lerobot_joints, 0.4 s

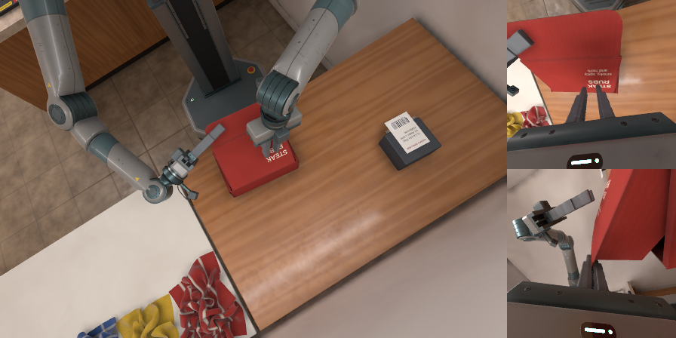R joints 42 29 -57 62 -29 83 12, 571 -66 197, -28 95 13, -50 -2 -87, 2. L joints 76 20 -87 79 81 -75 63, 687 38 164, 4 -19 -98, -8 98 -19, 22. Torso joints 839. Base. Camera 957 -9 922, -30 -3 -95, 41 90 -16
{"right_j1.pos": 41.5, "right_j2.pos": 29.3, "right_j3.pos": -57.5, "right_j4.pos": 61.8, "right_j5.pos": -28.6, "right_j6.pos": 83.2, "right_j7.pos": 11.9, "right_grip.pos": 2, "left_j1.pos": 76.0, "left_j2.pos": 20.5, "left_j3.pos": -87.4, "left_j4.pos": 79.2, "left_j5.pos": 81.1, "left_j6.pos": -74.6, "left_j7.pos": 63.2, "left_grip.pos": 17, "t1.pos": 839.2, "forward.pos": 0.0, "left.pos": 0.0, "turn_left.pos": 0.0}

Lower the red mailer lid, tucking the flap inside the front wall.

{"right_j1.pos": 41.0, "right_j2.pos": 29.7, "right_j3.pos": -56.8, "right_j4.pos": 63.0, "right_j5.pos": -31.5, "right_j6.pos": 82.8, "right_j7.pos": 5.6, "right_grip.pos": 0, "left_j1.pos": 73.0, "left_j2.pos": 13.6, "left_j3.pos": -87.7, "left_j4.pos": 72.5, "left_j5.pos": 79.8, "left_j6.pos": -72.6, "left_j7.pos": 63.4, "left_grip.pos": 17, "t1.pos": 839.0, "forward.pos": 0.0, "left.pos": -0.1, "turn_left.pos": 0.0}
